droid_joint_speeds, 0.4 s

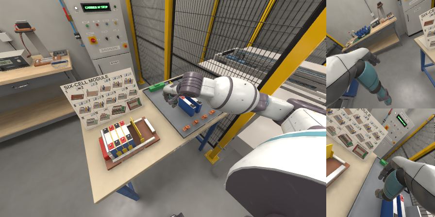R joints 45 67 -31 136 35 -80 48, 581 -309 164, 13 -14 -98, 99 7 12, 37, tips 21 29 153, 29 86 154, 6 87 154. L joints 61 119 -41 135 77 -53 57, 456 519 330, 1 0 -100, -94 -34 0, 119, tips 21 13 152, 30 -130 154, 6 -130 154. Torso joints 507. Base. Head -28 46. Camera 169 -38 618, 61 -33 -72, -47 -88 0

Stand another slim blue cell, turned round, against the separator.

[0.01, -0.05, 0.03, -0.08, -0.12, -0.39, 0.43, 0.69, 0.000, 0.000, 0.000, 0.000, 0.000, 0.000, 0.000, 0.000, 0.000, 0.00, 0.00, 0.00, 0.00, 0.00, 0.00, 0.00, 0.00, 0.000, 0.000, 0.000, 0.000, 0.000, 0.000, 0.000, 0.000, 0.000, 0.000, 0.000, 0.000, 0.000, 0.00, 0.00]
